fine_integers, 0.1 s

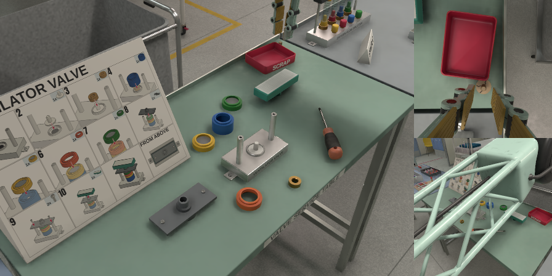R 1113 -28 69, 0 0 -100, 99 -16 0, 34. Camera 379 1066 736, 53 -54 -66, -71 -70 0
111328,-2754,6909,-23899,-20369,38,3449

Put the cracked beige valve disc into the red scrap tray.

111410,-2764,4920,-23910,-20363,41,3445
